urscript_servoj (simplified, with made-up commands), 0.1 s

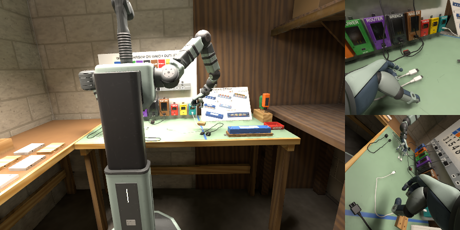R joints 153 35 -46 117 -37 -34 -104, 333 -380 173, 0 0 -100, 42 91 0, 14, tips 14 21 90, 14 58 91, 5 37 62, -9 33 55. L joints 94 25 14 120 -44 40 -40, 402 63 40, 0 -64 -77, -100 1 -1, 49, tips 13 3 105, 13 -81 105, 5 -36 63, -8 -34 55. Torso joints 827. Base. Camera -859 -273 447, 97 6 -25, 4 -100 -5
right: servoj([2.6632, 0.6177, -0.8075, 2.0423, -0.6424, -0.5925, -1.8069])
right: rq_move(210)
right: set_thumb([0.014, 0.021, 0.090])
right: set_index([0.014, 0.058, 0.091])
right: set_middle([0.005, 0.037, 0.062])
right: set_ring([-0.009, 0.033, 0.055])
left: servoj([1.6454, 0.4441, 0.2406, 2.1024, -0.7715, 0.7059, -0.6914])
left: rq_move(99)
left: set_thumb([0.013, 0.003, 0.105])
left: set_index([0.013, -0.081, 0.105])
left: set_middle([0.005, -0.036, 0.063])
left: set_ring([-0.008, -0.034, 0.055])
set_torso([0.827])
set_base([0.000, 0.000, 0.0000])

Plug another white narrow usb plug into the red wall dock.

right: set_thumb([0.014, 0.020, 0.091])
left: servoj([1.6541, 0.4227, 0.2523, 2.1081, -0.7289, 0.7285, -0.6521])
left: rq_move(100)
